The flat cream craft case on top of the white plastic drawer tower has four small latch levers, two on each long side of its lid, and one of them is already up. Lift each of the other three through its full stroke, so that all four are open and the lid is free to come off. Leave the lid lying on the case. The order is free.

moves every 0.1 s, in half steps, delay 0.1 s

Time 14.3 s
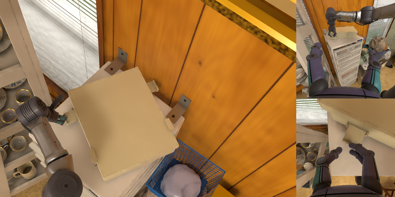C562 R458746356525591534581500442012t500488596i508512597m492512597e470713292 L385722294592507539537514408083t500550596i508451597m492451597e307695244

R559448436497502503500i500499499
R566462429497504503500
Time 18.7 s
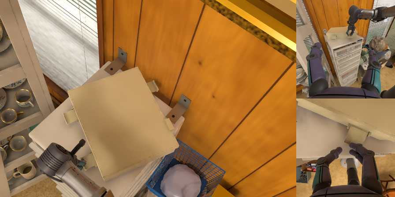C562 R475746323523593529579500438013t500488596i508512597m492512597e503713270 L385722294592507539537514408083t500550596i508451597m492451597e307695244

R570444520508500494500i500499499
R581458524509500492500i500499500
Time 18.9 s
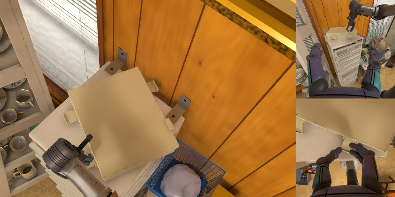C562 R481739325525592531578500438012t500488596i508512597m492512597e504710269 L385721293592507539537514408083t500550596i508451597m492451597e307695244

R587472525511502491500
R588480526512502490500
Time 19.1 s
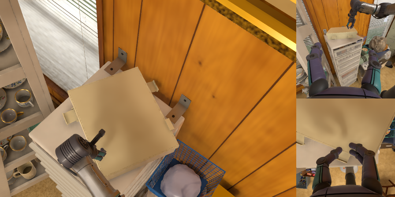C562 R491735327528590535578500437012t500488596i508511597m492512597e506708266 L385721293592507539537514408083t500550596i508451597m492451597e307695244

R590486528512502490500
R591490526511502491500e506502488
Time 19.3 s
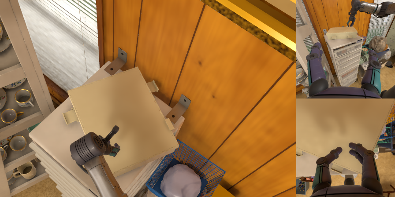C562 R501733330531587539578500437012t500488596i508511597m492512597e508706264 L385721293592507539537514408083t500550596i508451597m492451597e307695244

R593494525511500491500
R591498526511500488500
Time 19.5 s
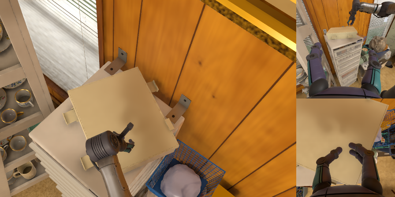C562 R511732333534584542577500436012t500488596i508511597m492512597e509706263 L385721293592507539537514408083t500550596i508451597m492451597e307695244

R590502525512502490500
R590506525512502490500
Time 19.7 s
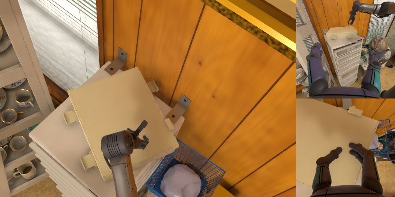C562 R521732336538581545577500436012t500488596i508511597m492512597e509706262 L385721293592507539537514408083t500550596i508451597m492451597e307695244

R590508525512502490500
R589510523511502491500
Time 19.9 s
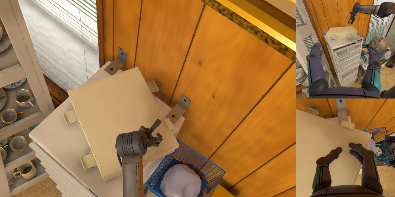C562 R531733339541577548577500436012t500488596i508511597m492512597e508707263 L385721293592507539537514408083t500550596i508451597m492451597e307695244

R579514521511500491500
R564516518509500492500
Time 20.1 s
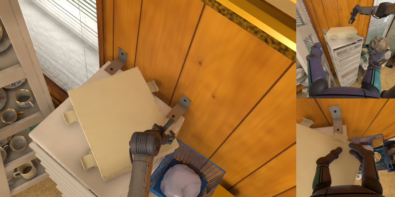C562 R541734342544574551576500435012t500488596i508511597m492512597e507707266 L385721293592507539537514408083t500550596i508451597m492451597e307695244

R542516510506502495500
R522514505
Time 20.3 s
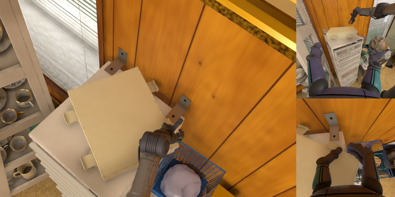C562 R547736344545571554576500435012t500488596i508511597m492512597e504708269 L385721293592507539537514408083t500550596i508451597m492451597e307695244

R510508502
hold
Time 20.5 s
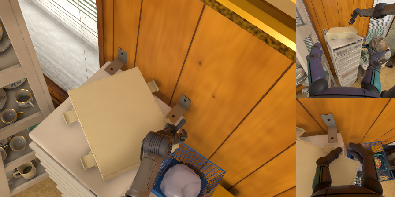C562 R548737344546571554576500435012t500488596i508511597m492512597e502708272 L385721293592507539537514408083t500550596i508451597m492451597e307695244

hold
hold
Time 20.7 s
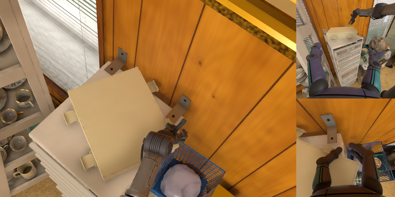C562 R549738344546571554576500435012t500488596i508511597m492512597e502708272 L385721293592507539537514408083t500550596i508451597m492451597e307695244

R500514500502500499500
R500528503502500496500
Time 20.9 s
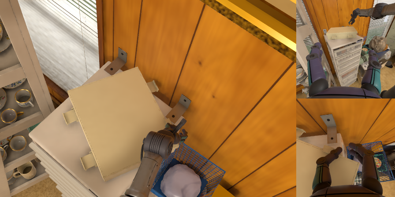C562 R549738344546570554576500435012t500488596i508511597m492512597e502708272 L385721293592507539537514408083t500550596i508451597m492451597e307695244

R498530501
R497524497
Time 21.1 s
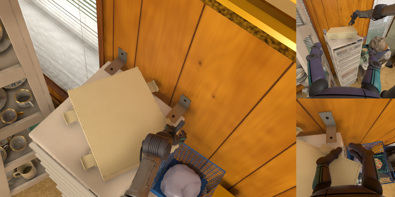C562 R549741344547569554576499435012t500488596i508511597m492512597e502710272 L385721293592507539537514408083t500550596i508451597m492451597e307695244

R490514488
R478506479t500498501
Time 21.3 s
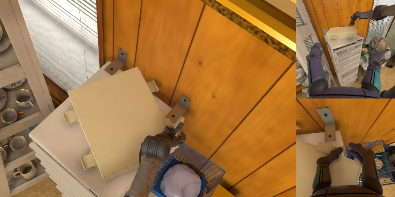C562 R548744344547569554576499435011t500490595i508511597m492512597e502711272 L385721293592507539537514408083t500550596i508451597m492451597e307695244

R472502471
R470500470
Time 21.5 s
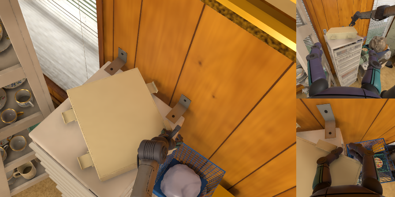C562 R546744341547569555576499435011t500489596i508511597m492512597e505711267 L385721294592507539537514408083t500550596i508451597m492451597e307695244

R470502470t500498501
R472502471t500498501
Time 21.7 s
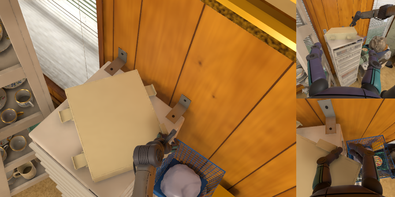C562 R542744338547569555576500435011t500489596i508511597m492512597e509710262 L385721293592507539537514408083t500550596i508451597m492451597e307695244

R472502471t500498501
R476500473
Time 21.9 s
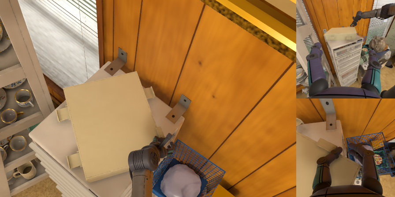C562 R539744335547569555576500435012t500488596i508511597m492512597e511709258 L385721293592507539537514408083t500550596i508451597m492451597e307695244

R486488483t500498500
R496476498500500503500
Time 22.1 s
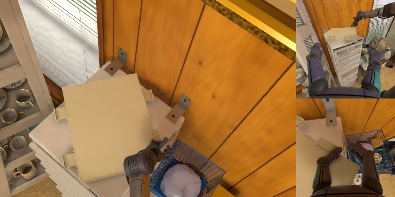C562 R537743332547569554576499435012t500488596i508511597m492512597e512708255 L385721293592507539537514408083t500550596i508451597m492451597e307695244

R497466515502502506500
R494466531504506512500t500501500e487508531
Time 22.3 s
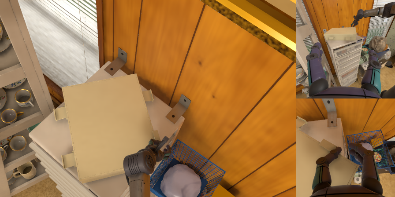C562 R537740333546570554576501435013t500487596i508511597m492512597e512707254 L385721293592507539537514408083t500550596i508451597m492451597e307695244

R488474546505512519500e477516547
R483488552506514523500
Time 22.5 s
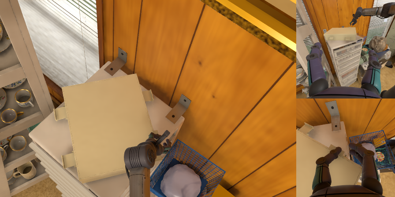C562 R536737337544571554573506432013t500487596i508511597m492512597e511707257 L385721293592507539537514408083t500550596i508451597m492451597e307695244

R486496543507510518500
R490504526503506510500
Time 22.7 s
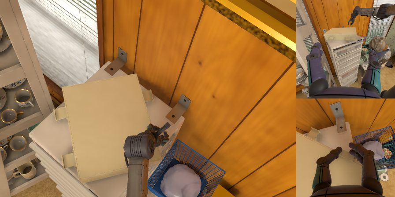C562 R534736343541574554569514429012t500488596i508511597m492512597e508709264 L385722294592507539537514408083t500550596i508451597m492451597e307695244

R496504511
R500500503501502502500
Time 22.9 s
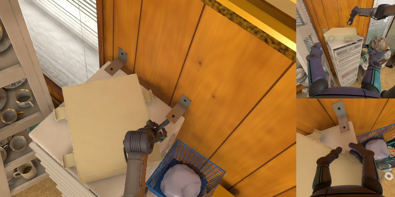C562 R533737345540574554568516428012t500488596i508511597m492512597e506710267 L385722294592507539537514408083t500550596i508451597m492451597e307695244

hold
hold
